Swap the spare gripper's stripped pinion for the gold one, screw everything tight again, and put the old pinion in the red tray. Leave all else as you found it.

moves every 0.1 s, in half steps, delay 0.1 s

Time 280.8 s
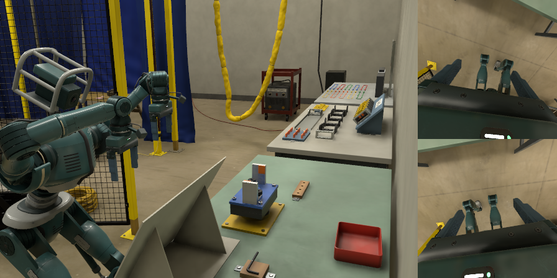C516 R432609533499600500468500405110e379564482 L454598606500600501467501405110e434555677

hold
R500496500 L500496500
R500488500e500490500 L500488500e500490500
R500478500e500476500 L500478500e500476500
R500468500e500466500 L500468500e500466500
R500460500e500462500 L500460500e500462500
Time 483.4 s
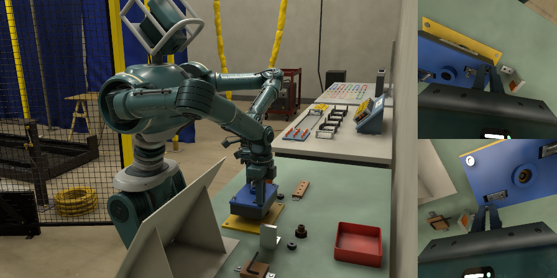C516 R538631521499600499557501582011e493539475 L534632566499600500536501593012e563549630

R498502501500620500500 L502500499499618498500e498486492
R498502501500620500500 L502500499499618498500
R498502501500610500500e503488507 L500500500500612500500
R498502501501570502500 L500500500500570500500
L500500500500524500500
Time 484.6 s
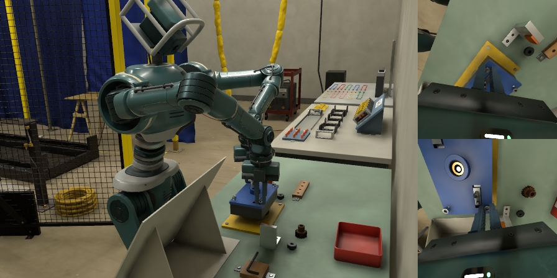C516 R538631521499600499597501476013e494536476 L534632566500600500600500500014e563545628

hold
R502500499500492500500 L500500500500492500500
R500500500500450500500 L500500500500450500500
R500500500500406500500 L500500500500406500500
R500500500500384500500 L500500500500386500500e500504500
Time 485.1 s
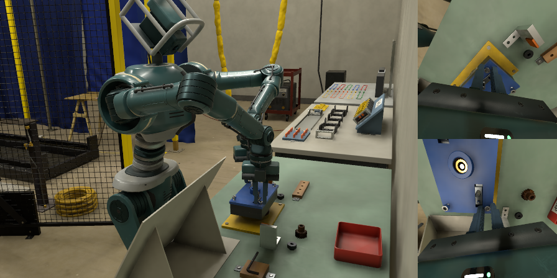C516 R537631521499600499600501491016e494536476 L534632566500600500599500515016e563546629

R500500500500380500500 L500500500500382500500
R500500500500382500500 L500500500500380500500
R502500499500382500500 L500500500500380500500
R500500500501380502500e500504500 L500500500500382500500
R500500500501380502500 L500500500502382499500e500508500
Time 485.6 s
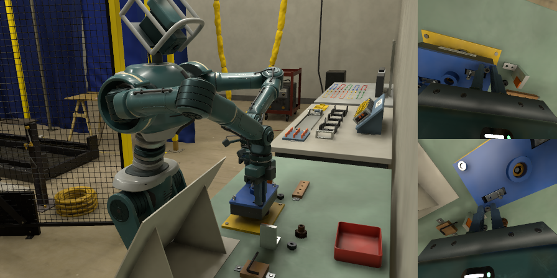C516 R538631521499600499553501585016e493539474 L534632566500600499531501595016e563549630

R500500500500380500500 L500500500500380500500
R500500500500382500500 L499498498500380500500
R500500500500382500500 L500500500500380500500
R500500500502382499500e498502496 L502500499500382500500e502514504
R500500500501380502500 L500500500500382500500
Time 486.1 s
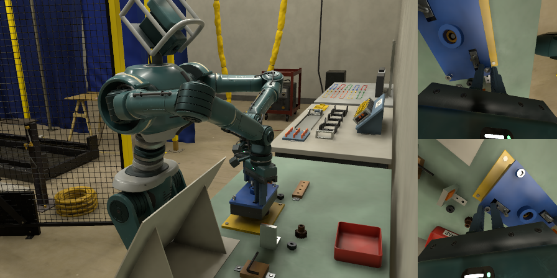C516 R538631521499600499446500584016e493541474 L534631566500600500428500569016e563553631

R500498500500380500500 L500500500500380500500
R500500500500382500500 L498502501500380500500e500512504
R500500500500382500500 L500500500500382500500
R500500500501380502500 L500500500500382500500
R500500500501380502500e500502500 L500500500500380500500
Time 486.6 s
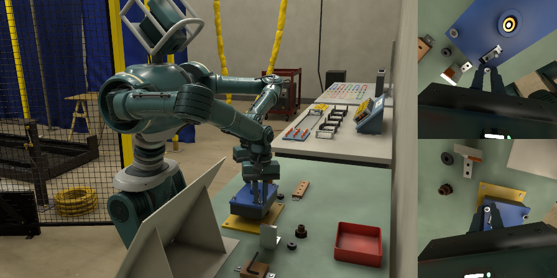C516 R538631521499600499401499488016e492542473 L534631566500600500406500465016e563557633

R500500500500382500500 L500500500500380500500
R500500500500382500500 L500500500500382500500e499516507
R500500500500380500500 L500500500500382500500
R502500499500380500500 L500500500500380500500e498514505
R500500500500380500500 L500500500500380500500
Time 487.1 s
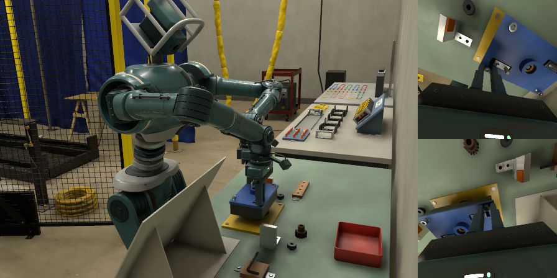C516 R538631521499600499468499405016e492544472 L534632566500600500491500400016e563562634

R500500500501390502485 L500500500500390500484
R500500500501432502500 L500500500500432500500
R500500500500476500500 L500500500500476500500
hold
R500500500500508500500e501492502 L500500500500508500500
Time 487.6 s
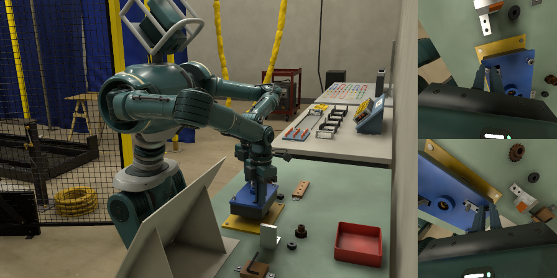C516 R538631521499600499542500409011e492545472 L534631566499600500562500422012e562565635

R500500500500550500500e502490504 L500500500500550500500e503486496
R500500500500594500500 L500500500500594500500
R500500500500614500500 L500500500500614500500
R500500500498618501500 L500500500500618500500e504476494
R499500498498618501500 L500500500500618500500
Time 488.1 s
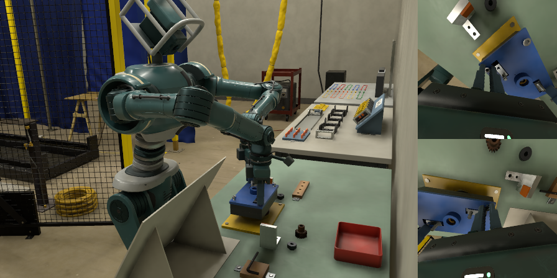C516 R538631521499600500485500401011e492544472 L534631566500600500509500400012e562563634

R499500498499618498500e501494502 L500500500500618500500
R499500498499618498500 L500500500500618500500
R499500498498618501500 L500500500500618500500
R499500498498618501500e502492504 L501500502500618500500e501482497
R499500498500618500500 L501500502500618500500
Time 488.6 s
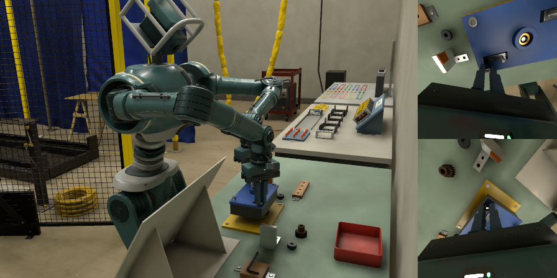C516 R538631521499600499405499470011e492543473 L534631566500600500414500448012e563558633

R499500498500620500500 L501500502500618500500e501484497
R498500496498620501500 L501500502500618500500
R498500496498618501500e501492502 L501500502500618500500e499482494
R496500497498618501500 L501500502500618500500
R496500497498618501500e502488504 L501500502502618499500
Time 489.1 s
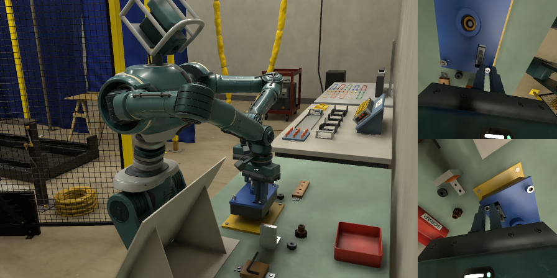C516 R538631521499600500431500573011e493541473 L534632566500600499416500554012e563553632

R497500499498618501500 L501500502502618499500
R497500499498618501500 L501500502500620500500e499484494
R497500499500618500500 L501500502500620500500
R497500499500620500500e503490505 L500500500500618500500
R497500499500620500500 L500500500499618498500
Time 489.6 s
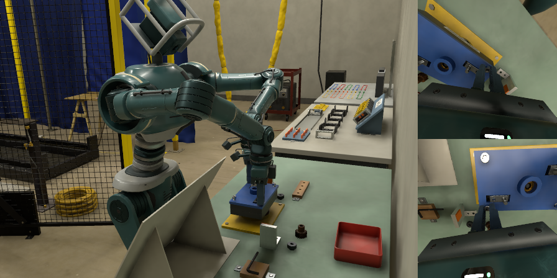C516 R538631521499600499535501594011e493540474 L534632566499600500512500599012e563549630

R497500499501618502500 L500500500499618498500e499484494
R498500501501610502500 L500500500500610500500
R498500501498572501500 L500500500500570500500
R499500498498528501500 L500500500500526500500
hold
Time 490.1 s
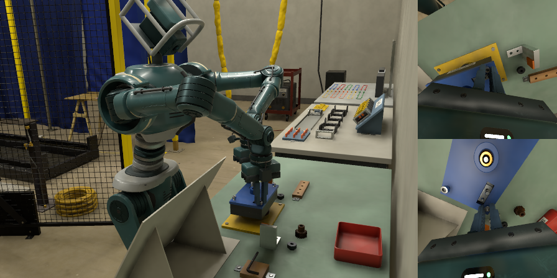C516 R538631521499600499597501526012e494538475 L534632566500600499588500548011e563547629

hold
R499500498500552500500 L500500500500552500500
R499500498500592500500e503488505 L500500500500594500500e499488494
R497500499500568500500 L500500500500570500500
R498500501500526500500 L500500500500526500500
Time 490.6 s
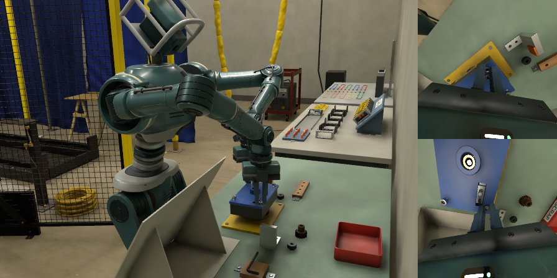C516 R538631521499600499600501490012e494537476 L534632566500600500599500514012e563546628

hold
hold
R498500501501498502510 L500500500500502500510
R498500501501498502509 L500500500500502500508
hold
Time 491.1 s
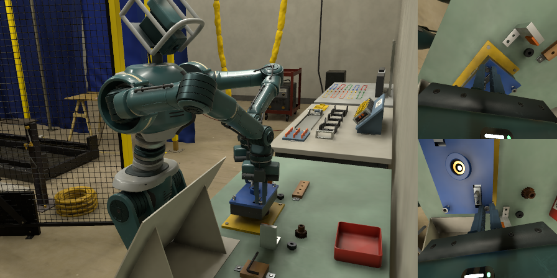C516 R538631521499600499598501478012e494536476 L534632566500600499600500503012e563545628

hold
R502494499 L501496502
R500466500500496500500 L501468502500496500500
R498440501500484500500 L501442502500488500500
R493452503500450500503 L508452503500454500503
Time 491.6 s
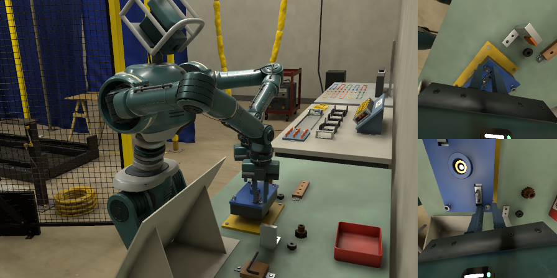C516 R538629521499600500598501480020e493535476 L534629566500600500600500504020e563543629

R489482505500414500500 L515480508500418500500e498488519
R489498505500398500500 L522496510500400500500e498496514
R489498505500396500500 L520498510500398500500e499498516
R487498506500394500500 L518498509500398500500e499500518
R485500507500394500500 L519498509501398502500e499500518
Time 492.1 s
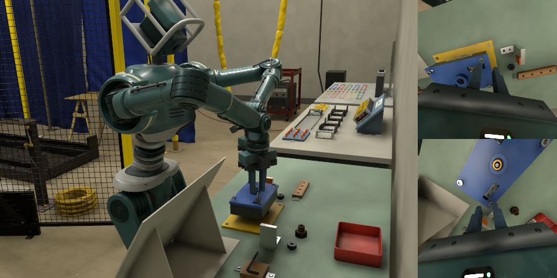C516 R535622522499600499586501552023e490533473 L538622568500600499573500568023e562540634

R487500506500394500500 L521498508501398502500
R489500505500394500500e499502498 L520500510502398499500
R487500506500394500500 L518500511502398499500
R487498506500394500500 L520500510500398500500
R487498506501396502500 L519500509500398500500
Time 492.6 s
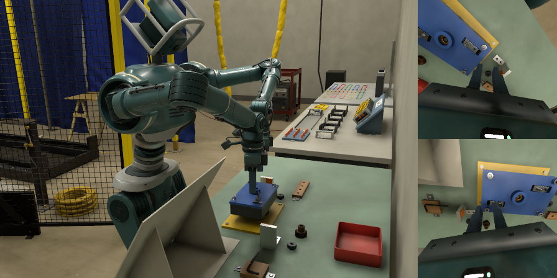C516 R532622524499600499502501600023e489534472 L544622571500600500485500599023e562540639

R487500506501396502500 L519498509500400500500e498496514
R489500505500394500500 L519498509500398500500e497492512
R487498506500394500500e496496497 L518498505500398500500
R487498506500394500500 L514500498500398500500
R489500505500394500500 L512500492502398499500
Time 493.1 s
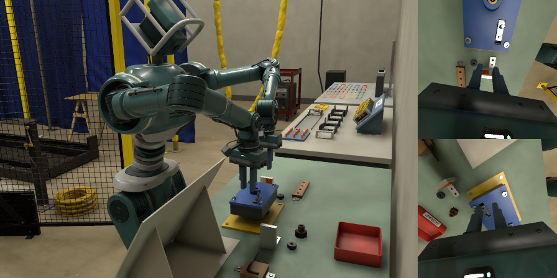C516 R528621525499600499417500556023e488536471 L549622573499600499411500545023e562540643

R486500504501394502500 L508500485502398499500
R486498504501394502500e496500497 L506498480500398500500e502498481
R487498506500396500500e497498499 L505498478500398500500e503496479
R488498508500396500500e499500498 L506498480500398500500e501498479
R489500505500394500500e499502498 L504500480500398500500e501500482
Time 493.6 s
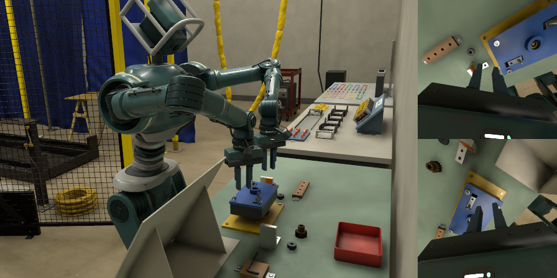C516 R525621527499600499408499461023e488536470 L552621569500600500412500452023e562541639

R489500505500394500500e497500499 L505498478500398500500e502498481
R487498506501394502500e497500499 L505498478500398500500e501498479
R487498506501394502500e499500498 L505498478499398498500e500498480
R487500506500394500500e499502498 L505500478500398500500e500498480
R487500506500394500500e499500498 L506498480498398501500e500498480
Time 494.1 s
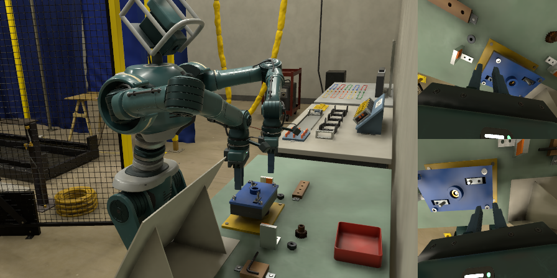C516 R521621528499600499483499401023e487536469 L553621563500600500489500401023e562540633

R487500506500394500500e499500498 L506498480500398500500e499498483
R487500506500398500500e500502500 L506500480500402500500e499500478
R491512504500416500500e503506501 L505514482500420500500e500504480
R495522503501436502500 L503524488500442500500
R496516502501464502500 L502518495500468500500
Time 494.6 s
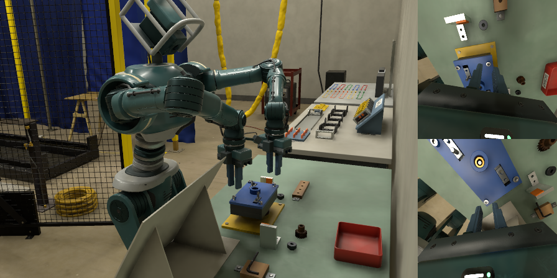C516 R518622530499600499569500428023e487537469 L554622557499600500571500430023e562540627

hold
R498500501 L500500500
hold
R500504500 L500504500
R501516502 L500516500
